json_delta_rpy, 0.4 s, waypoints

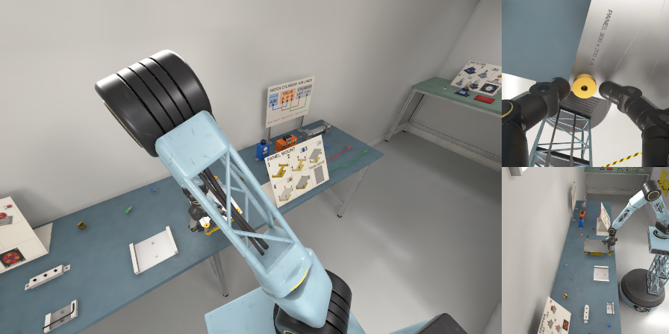R 548 157 122, 0 -1 -100, 38 -93 0, 31, tips 0 -29 175, 30 105 172, 0 25 177, -30 105 172. Base. Camera 16 170 928, 68 -30 -67, -40 -92 0

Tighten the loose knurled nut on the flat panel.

{"arm": {"position": {"x": 0.8, "y": 1.8, "z": 0.0}, "rotation": {"roll": 0.4, "pitch": 0.0, "yaw": 53.3}, "thumb": {"thumb_x": 0.0, "thumb_y": -0.2, "thumb_z": -0.1}, "index": {"index_x": 0.0, "index_y": 18.5, "index_z": -13.2}, "middle": {"middle_x": 0.0, "middle_y": 1.2, "middle_z": 1.0}, "ring": {"ring_x": 0.0, "ring_y": 16.9, "ring_z": -12.9}}}
